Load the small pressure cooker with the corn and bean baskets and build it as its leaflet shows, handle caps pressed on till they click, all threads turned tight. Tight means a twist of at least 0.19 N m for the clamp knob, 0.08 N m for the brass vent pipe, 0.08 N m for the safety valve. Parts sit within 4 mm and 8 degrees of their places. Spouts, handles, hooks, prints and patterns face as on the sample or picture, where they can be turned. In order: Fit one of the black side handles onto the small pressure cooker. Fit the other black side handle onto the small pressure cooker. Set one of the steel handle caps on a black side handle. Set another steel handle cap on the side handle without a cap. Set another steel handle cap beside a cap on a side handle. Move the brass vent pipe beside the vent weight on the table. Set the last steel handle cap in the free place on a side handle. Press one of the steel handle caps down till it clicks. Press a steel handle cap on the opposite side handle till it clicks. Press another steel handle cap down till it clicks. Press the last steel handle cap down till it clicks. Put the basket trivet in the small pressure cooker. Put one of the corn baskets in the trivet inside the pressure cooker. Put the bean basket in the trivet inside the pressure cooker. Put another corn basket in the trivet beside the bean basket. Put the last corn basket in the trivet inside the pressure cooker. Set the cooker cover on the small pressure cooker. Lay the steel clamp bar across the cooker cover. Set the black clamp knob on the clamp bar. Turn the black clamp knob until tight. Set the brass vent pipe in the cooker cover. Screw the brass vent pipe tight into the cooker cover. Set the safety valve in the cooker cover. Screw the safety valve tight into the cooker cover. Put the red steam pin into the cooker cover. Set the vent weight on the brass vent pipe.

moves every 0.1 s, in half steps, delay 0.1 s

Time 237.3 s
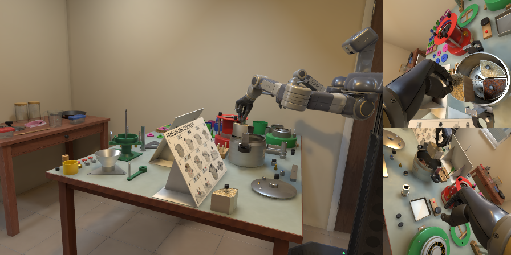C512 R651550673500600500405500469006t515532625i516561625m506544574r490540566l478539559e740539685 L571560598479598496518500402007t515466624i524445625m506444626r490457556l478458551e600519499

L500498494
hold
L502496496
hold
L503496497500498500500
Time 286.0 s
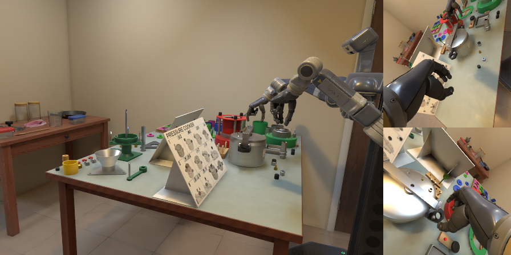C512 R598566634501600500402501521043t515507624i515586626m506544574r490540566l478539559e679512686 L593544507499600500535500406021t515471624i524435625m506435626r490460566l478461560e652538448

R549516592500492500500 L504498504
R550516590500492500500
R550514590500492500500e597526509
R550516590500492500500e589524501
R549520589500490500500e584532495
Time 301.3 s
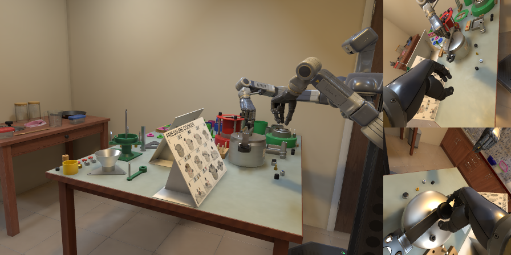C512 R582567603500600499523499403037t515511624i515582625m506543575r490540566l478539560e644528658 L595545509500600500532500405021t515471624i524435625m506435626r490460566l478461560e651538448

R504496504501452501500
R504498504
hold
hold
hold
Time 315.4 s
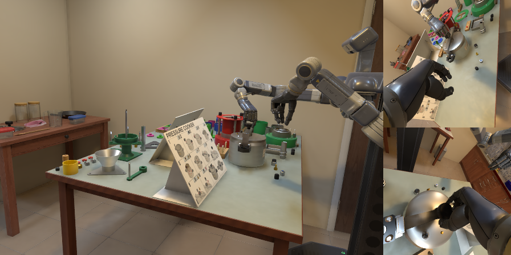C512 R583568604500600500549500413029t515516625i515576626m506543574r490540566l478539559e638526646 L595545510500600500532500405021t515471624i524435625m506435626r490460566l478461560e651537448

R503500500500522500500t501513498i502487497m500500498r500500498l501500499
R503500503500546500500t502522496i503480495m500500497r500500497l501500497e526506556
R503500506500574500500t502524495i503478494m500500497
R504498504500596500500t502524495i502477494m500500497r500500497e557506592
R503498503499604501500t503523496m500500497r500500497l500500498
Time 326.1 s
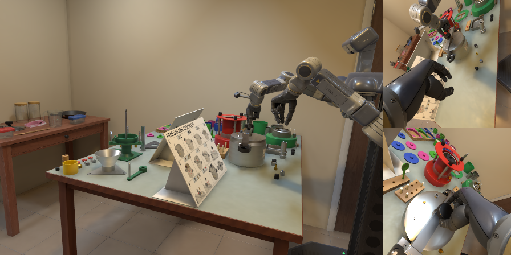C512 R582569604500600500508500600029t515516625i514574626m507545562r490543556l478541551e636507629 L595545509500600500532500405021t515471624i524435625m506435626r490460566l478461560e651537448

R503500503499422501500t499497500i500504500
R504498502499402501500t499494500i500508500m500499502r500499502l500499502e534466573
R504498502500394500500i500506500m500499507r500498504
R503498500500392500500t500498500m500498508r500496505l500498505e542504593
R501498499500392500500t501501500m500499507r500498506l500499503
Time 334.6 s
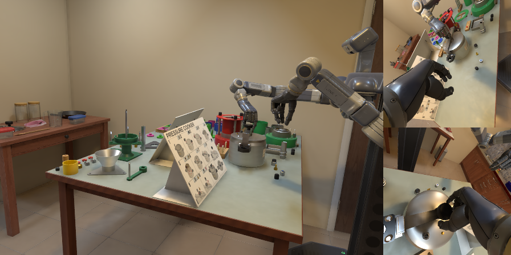C512 R583569604500600499550500414036t515512625i515582626m507543574r490540566l479539559e638527646 L595545509500600500532500405021t515471624i524435625m506435626r490460566l478461560e651537448

Rt500503500i500497500
Rt500505500i500495500
R503500500500502500500
R503498500500504500500t500504500i500495500
R504498502t500504500i500494500
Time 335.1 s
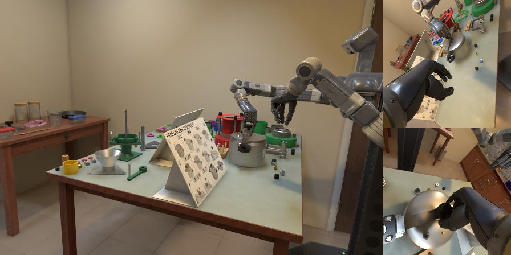C512 R583569604500600500549500413030t515516625i515577626m507543574r490540566l479539559e638527646 L595545509500600500532500405021t515471624i524435625m506435626r490460566l478461560e651537448

R504498502500504500500t500499500i500494500
R504500502500522500500t500504499i500495499
R503500503500546500500t501513498i502487497m500500498r500500498l500500498e526506556
R501500504501572501500t502523496i502480495m500500497r500500497l501500497
R501498504501592501500t503524495i503478494m500500497e556504588
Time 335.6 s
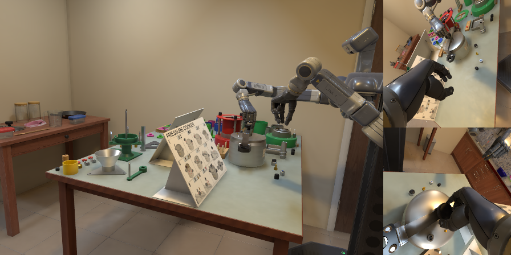C512 R582570604500600501526501403027t514517624i515574625m507543573r490540565l478539558e641528653 L595545509500600500532500405021t515471624i524435625m506435626r490460566l478461560e651537448

R503498503499600501500t503524495i503476494m500500497r500500497l501501497
R503500503499602501500i503476494m500500497r500500497e561484569
R503498503499594501500m500500497l500500498e550454549
R503498503499586501500m500500497r500500497l500500498e539428529
R503500503499582501500
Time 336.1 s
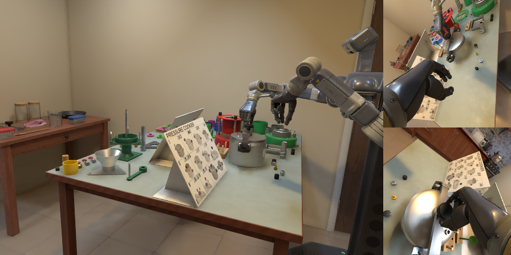C512 R582570604500600500439500420026t514518624i516574626m507543568r490540561l479540555e656523673 L595544510500600500532500405021t515471624i524435625m506435626r490460566l478461560e651537448

R503500503500578500500m500500497r500501497l500501498
R503500503500576500500
R504500502500578500500e486468477
R503500503500582500500t504523495m500501498r499501498l500501499e469506474
R501500501500586500500
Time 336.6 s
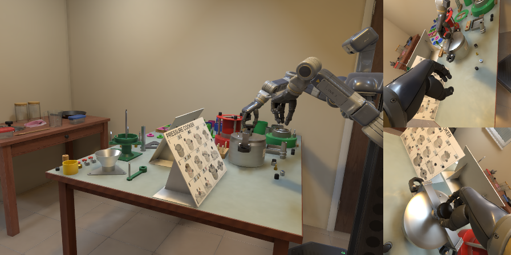C512 R582570604500600500401500483026t514518624i516574626m507543565r490541558l479541552e659506671 L595544509500600500532500405021t515471624i524435625m506435626r490460566l478461560e651537448

R501500501500594500500
R501500501500594500500
R501498501501578501500m500501499r500502499e459492437
R501500501500564500500
R503500503500558500500e470502448
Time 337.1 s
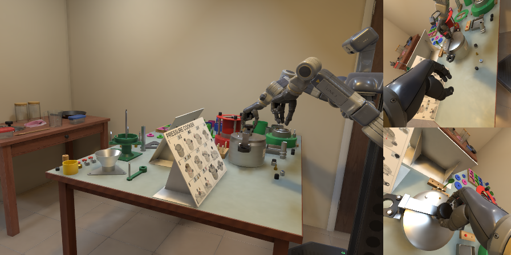C512 R582570604500600500419500559026t515518625i516573626m507545563r490543556l478541551e647505656 L595545509500600500532500405021t515471624i524435625m506435626r490460566l478461560e651537448

R503498503500548500500
R501498501500526500500
hold
hold
R503500503500520500500
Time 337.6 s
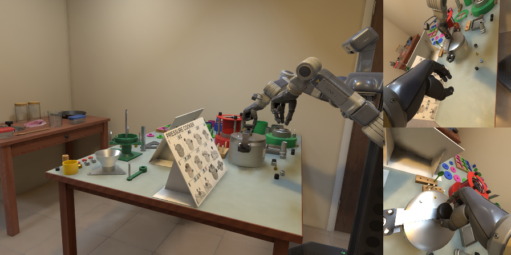C512 R582570604500600500438500579027t515518625i516573626m507545562r490543556l478541551e643505648 L595545509500600500532500405021t515471624i524435625m506435626r490460566l478461560e651537448

R503500503500540500500t505524495i502477494l500500499
R501498501500544500500e483504459
R501498501500542500500
R504498502500526500500
Rt509524494
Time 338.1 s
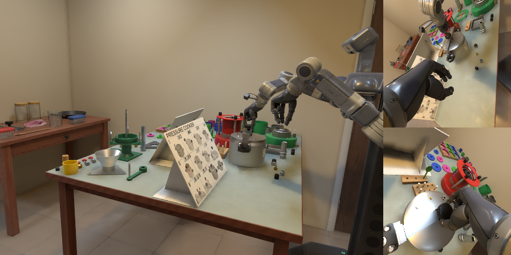C512 R582570604500600500467500594027t512517624i516573626m507545562r490543556l478541551e639507641 L595545509500600500532500405021t515471624i524435625m506435626r490460566l478461560e651537448

hold
R500498503500502500500
hold
R501498501t510525494i501479494
Rt508519497i501484496
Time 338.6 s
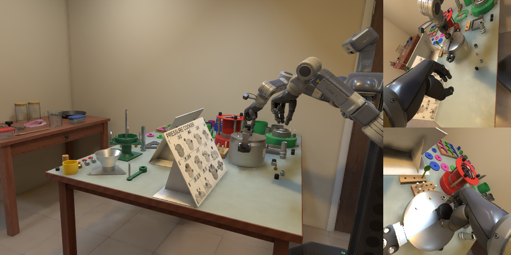C512 R582570605500600500468500595027t512517624i516572626m507545562r490543556l478541551e639507640 L595544509500600500532500405021t515471624i524435625m506435626r490460566l478461560e651537448

Rt503506499i500494499
R501498501501496501500t500499500i501501500
R501498501501476501500t500498500i500502500
R504498502500450500500t500497500i500503500
R506500500499422499500t500496500i500504500e533482563
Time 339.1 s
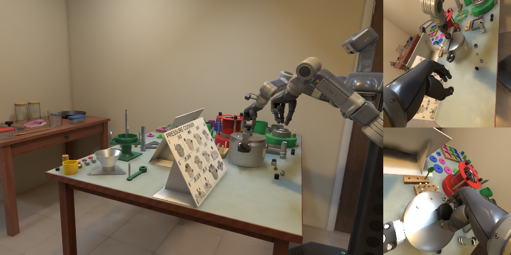C512 R582570605500600500456500590031t513514624i516575626m507545562r490543556l478541551e640507642 L595545509500600500532500405021t515471624i524435625m506435626r490460566l478461560e651537448

R506500500500406500500t501495500i500507500m500499505r500498504l501499503
R506498500499416501500t502498500i500506500m500498507r500499503l500499503
R506498500499436501500t502500500i499504500m500499508r500498507l501498506e534500553
R504500499500464500500m500499507r500499504l500499503
Rt501501500
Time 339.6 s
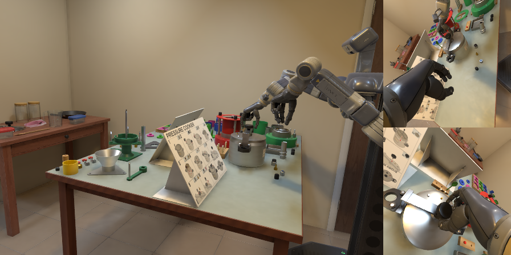C512 R583570605500600500408500539037t514511624i516582626m507544570r490541561l478540555e649504659 L595544510500600500532500405021t515471624i524435625m506435626r490460566l478461560e651537448

Rm500500503r500500502l500500502
Rr500500502
Rt500504500i499496500r500499504l501500504
Rt500505500i500495500
Rt500505500i500495500
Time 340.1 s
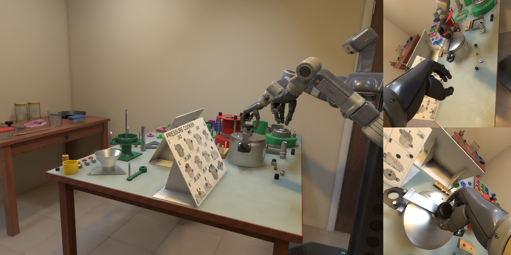C512 R583570604500600500407500537034t515513624i515580626m507544574r490540565l478539559e650504660 L595545509500600500532500405021t515471624i524435625m506435626r490460566l478461560e651537448

R501498501500502500500t500504500i500495500
Rt500504500i500498500
R504500502500502500500i500500499
R504500502500506500500i500495499
R504498502500522500500t501511499i502485498m500500498r500500498l500500498
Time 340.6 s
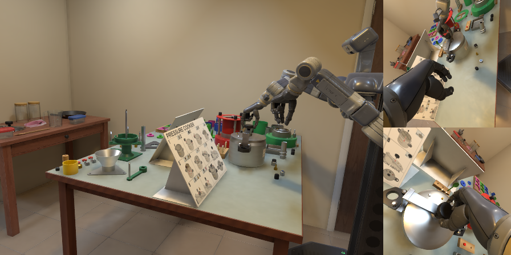C512 R583570604500600500408500539028t515518624i515577625m507544574r490540566l479539560e650504660 L595545509500600500532500405021t515471624i524435625m506435626r490460566l478461560e651537448

R501498501499538501500t502519496i503477495m500500497r500500497
R503500500500546500500t503522495i503476494m500500497l501500497
R503498500500550500500t505525494i502477494m500500497r500500497e474498456
R503498503501552501500m500500497r500500497l501501497
R501498504501552501500t511525495i500480495m500500497
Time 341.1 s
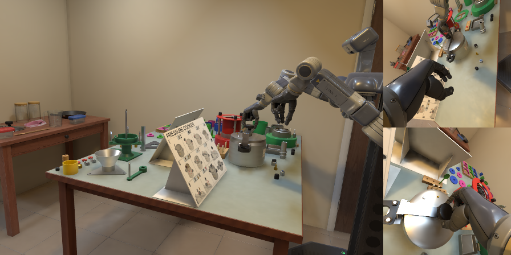C512 R583570604500600500429500571026t508517624i517572625m507544570r490540563l479539557e645504652 L595544509500600500532500405021t515471624i524435625m506435626r490460566l478461560e651537448

R501498504500552500500t513525495m500500497r500500497l500500498
R501498504500550500500t515526495m500500497r500500497l500500498e481508457
R500498506500532500500t518526495m500500497l500500498
hold
Rt520526494i501482495m500501497r500501498l500501498
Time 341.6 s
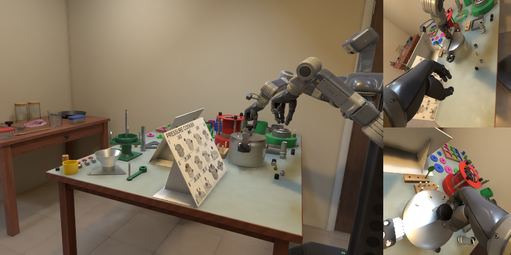C512 R583570604500600500460500591025t505517624i516570625m507544565r490540559l479540553e640506642 L595544510499600500531500405021t515471624i524435625m506435626r490460566l478461560e651537448

R499500501
R499500501501502501500t521527494
R497500503501492501500r500501499l500501499
R496500501499482501500
R494500503499478501500
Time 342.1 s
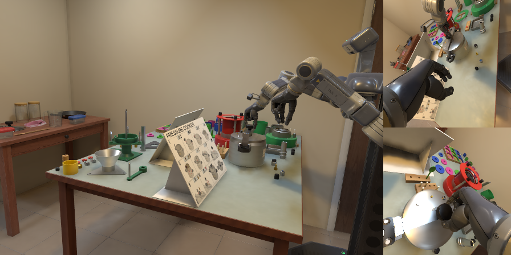C512 R583570604500600500455500589026t507517624i516571625m507545563r490541557l478542551e640506643 L595544509499600500531500405021t515471624i524435625m506435626r490460566l478461560e651537448

R496500504500480500500t519527494i501483496r499502499
R497500503500488500500
hold
hold
hold
R501500501500500500500
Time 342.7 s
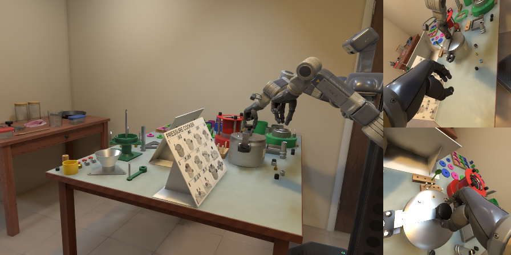C512 R583570605501600500443500582027t511517624i515571625m507545563r490543556l478542551e642506646 L595544509500600500532500405021t515471624i524435625m506435626r490460566l478461560e651537448

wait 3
Rt509516498i500489498
Rt502503500i500498500
Rt500499500i500501500
Rt500498500i500503500
Rt501497500i500504500
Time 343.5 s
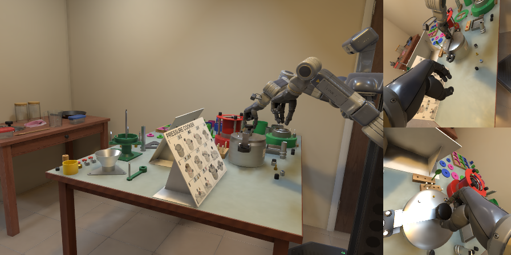C512 R583570605501600500443500582029t511515624i515572625m507545563r490543556l478542551e642506646 L595544509500600500532500405021t515471624i524435625m506435626r490460566l478461560e651537448

Rt502495500i500507500m500500502r500499501l500499501
Rt503494500i500508500m500499506r500499502l500500503
Rt503497500r500498506l500499504
Rt502500500m500500506r500499504l501497504
Rt501502500m500500506r500497504l501498505
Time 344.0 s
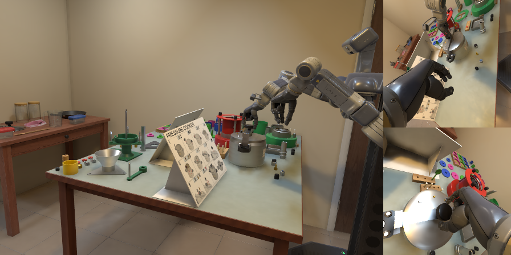C512 R583570605501600500443500582039t514509624i515582625m507544568r490541560l478541554e642506646 L595545509500600500532500405021t515471624i524435625m506435626r490460566l478461560e651537448

Rt501502500r500498503
Rr500499503l501500503
hold
Rr500500502
Rm500500501r500501502
R503498500t500505500i500495500
R504498496
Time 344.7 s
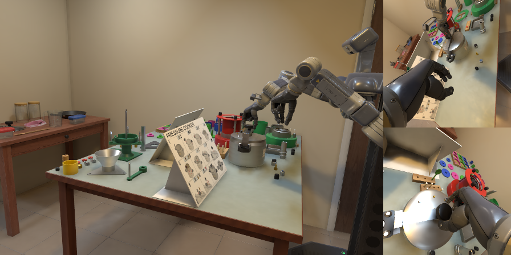C512 R583570605501600500443500582037t515511624i515582625m507544574r490539565l479539559e642506646 L595545509500600500532500405021t515471624i524435625m506435626r490460566l478461560e651537448

R506498494500502503500i500495500
Rt500504500i500495500
R503500500t500504500i500495500
Ri500498500
Rt501502500i501497500
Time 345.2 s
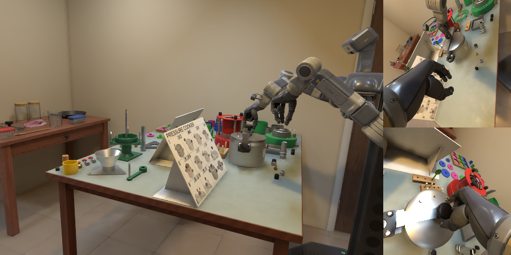C512 R583570604500600500444500583028t515517624i515576626m507544574r490540566l479539559e642506646 L595544510500600500532500405021t515471624i524435625m506435626r490460566l478461560e651537448

Rt501510498i501489498m500500498r500500498l500500499
R500500503500498500500t501518497i502481496m500500497r500500497l500500497
R498500504500496500500t502521496i503478495
R497498506500496500500t502522496i503478495m500500497r500500497
R497498506t502523495m500500497r500500497l501501498
Rm500500497l501501498
R503500503m500500497r500500497l501501498
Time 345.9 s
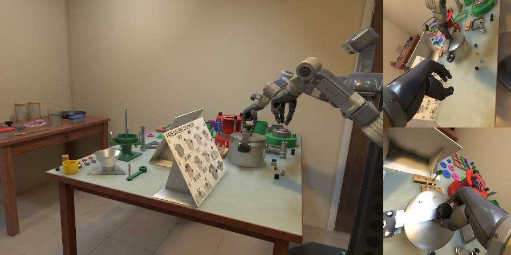C512 R582570604500600500442500582026t515517624i515573625m507544570r490540562l479539556e642506646 L595545509500600500532500405021t515471624i524435625m506435626r490460566l478461560e651537448

Rm500500497l500500498
Rm500500497r500501497l500500498
Rt501514498i501487498m500500499r500500499l500500499
Rt500502500i500498500m500500501r500500501l500500501
Rt500499500i500501500m500500502
Rt500498500i500502500
Rt500497500i500504500
Rt500495500i500507500m500500501r500500501l501500501
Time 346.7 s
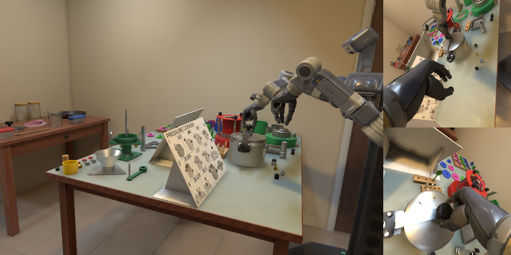C512 R582570604500600500442500582030t515515624i515575625m507544568r490540560l478540554e642506646 L595545509500600500532500405021t515471624i524435625m506435626r490460566l478461560e651537448

Rt500494500i500507500m500500504r500500503l501499502
Rt500497500m500500505r500501503l500499504
R503498500r500501503l500499504
Rt500501500m500500503r500500503l500500502
Rl500500502
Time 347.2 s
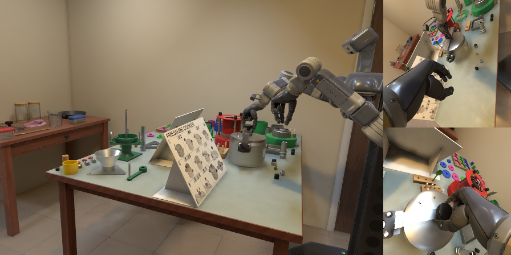C512 R582570605500600500442500582039t515510624i515582625m507544572r490541563l479539558e642506646 L595545509500600500532500405021t515471624i524435625m506435626r490460566l478461560e651537448

Rr500500502
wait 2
R503490500
R504480502
R503466503
R501456501
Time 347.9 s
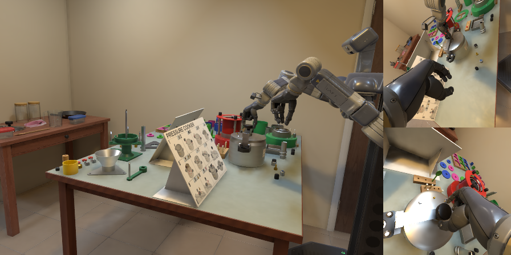C512 R582568604500600500442500582038t515510624i515582625m507544574r490541566l478539560e642505646 L595545509500600500532500405021t515471624i524435625m506435626r490460566l478461560e651537448

R503462500e506482497
R503474500e506484497
hold
R504496502
hold
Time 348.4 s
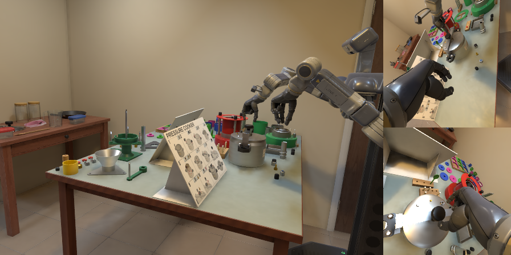C512 R582560604500600500442500582038t515510624i515582625m507544574r490541566l478539560e643501646 L595545509500600500532500405021t515471624i524435625m506435626r490460566l478461560e651537448

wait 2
Rt500498500i501504500m499500504
Rt500491501i503512501m498504522
Rt500483500i505519500m498526543
Rt500480499i506518499m500552546
Ri503511498m501553529
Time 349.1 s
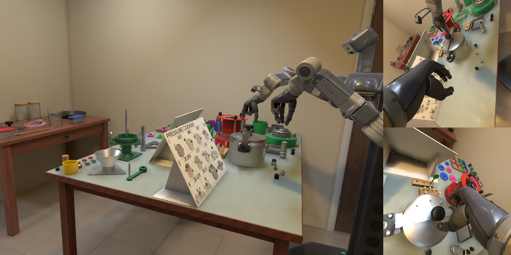C512 R582560604500600500442500582063t515498625i519599626m505554607r490541566l478539560e644501646 L595545509500600500532500405021t515471624i524435625m506435626r490460566l478461560e651537448

Ri504504499m501539509
R501498501t500497499i503502499m501519500
hold
hold
hold
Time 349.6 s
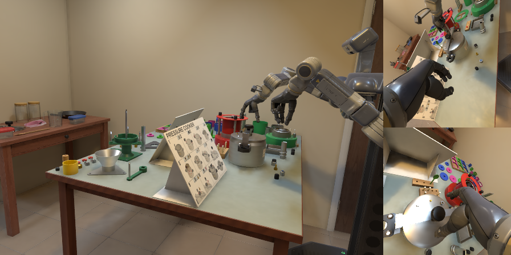C512 R582560604500600500442500582096t515488623i523603625m506605625r490541566l478539560e643501646 L595545509500600500532500405021t515471624i524435625m506435626r490460566l478461560e651537448

hold
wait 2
R513498493500492500500t500511502i500498500m500495500
R524498485500482500500t500518502i500491500m500488500
R536496477499474501500m500488500
R545496468499470501500t500512500m500488500
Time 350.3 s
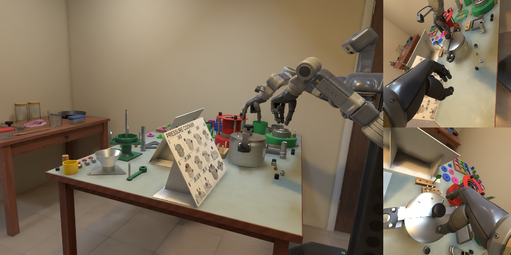C512 R585560602500600500435500576081t515500625i523595627m506598625r490541566l478539560e644500647 L595545509500600500532500405021t515471624i524435625m506435626r490460566l478461560e651537448

R547496466500466500500t500511500i500494499m500488500
R547496466500464500500t500513500i500491500m500488500e504512518
R547496466500466500500t500513500i500490500m500488500e502514517
R547496466500466500500t500510500i500490500m500488500
R547496466500464500500t500507500i500489500m500488500
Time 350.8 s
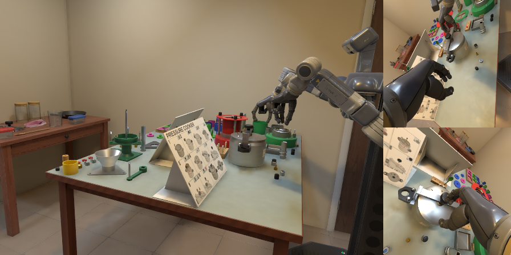C512 R599559591499600500412499548045t515520625i523582626m506578625r490541566l478539560e647501653 L595545510500600500532500405021t515471624i524435625m506435626r490460566l478461560e651537448

R547498466499466499500t500502500i500488500m500495500e501514513
R545500468499466499500t500502500i500494500m500496500e495530513
R539504471500466500500e497526511
R535512475500466500500t501508498i500497499m500494499r500500499l501500499
R532518478500466500500t501502499m500499499r499500500l501500500
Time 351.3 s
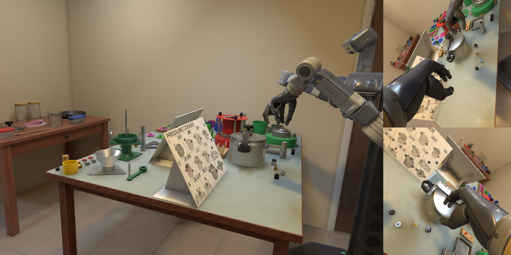C512 R609559583499600500402499519033t515523625i523572626m506571625r490541566l478539560e647505656 L595545510500600500532500405021t515471624i524435625m506435626r490460566l478461560e651537448

R529522481500466500500t500499500i500498500m501500500
R526526484500464500500m500502501r500500501
R519532488499464499500
R514538492499466499500e509528524
R511544495499466501500e512528524
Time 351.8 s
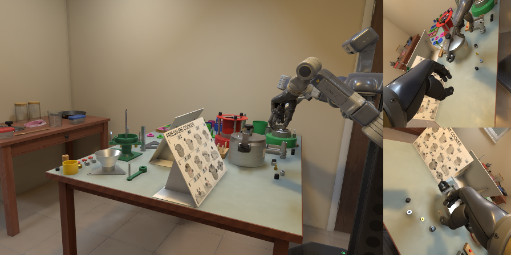C512 R615567578500600500401500485031t515524624i523569626m506570626r490540566l479539560e648512660 L595544509500600500532500405021t515471624i524435625m506435626r490460566l478461560e651537448

R509548497499466501500e514534526
R506554500500466500500e514540526
R503556500500466500500e514538523
R501556501499466501500e516538523
R501556501499466501500e516536523
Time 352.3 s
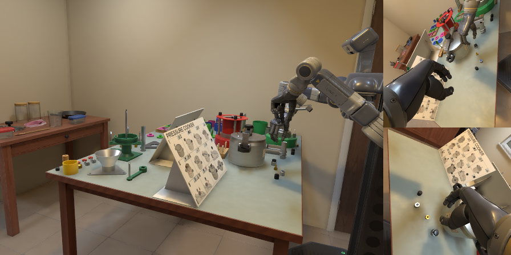C512 R617582577500600500411500454031t515524624i523569626m506570626r490540566l479539560e651521667 L595545509500600500532500405021t515471624i524435625m506435626r490460566l478461560e651537448

R503556503500466500500
R503556503500466500500
R503556500500464500500
R501556501500464500500e504516504
R501556501500466500500e500514500
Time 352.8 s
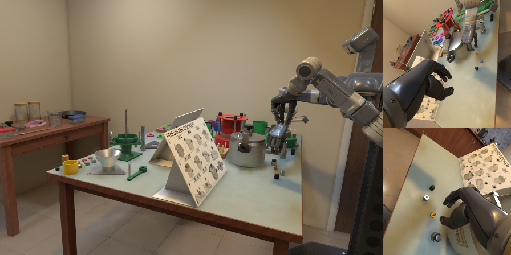C512 R617598577500600500432500427031t515524624i523569626m506570626r490540566l479539560e654530671 L595544509500600500532500405021t515471624i524435625m506435626r490460566l478461560e651537448

R501554501499468501500e497510497
R503544500499478501500
R501530501
R503514500500498500500
R504504502
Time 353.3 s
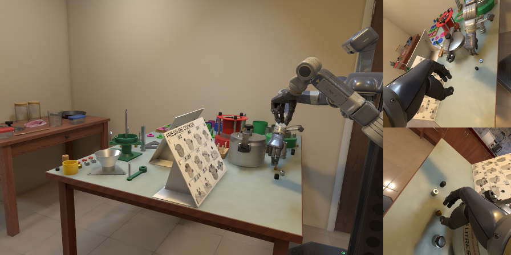C512 R616610577500600500448500415031t515524624i523569626m506570626r490540566l479539560e654533670 L595545509500600500532500405021t515471624i524435625m506435626r490460566l478461560e651537448

hold
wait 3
R503498500
R501496499
hold
hold
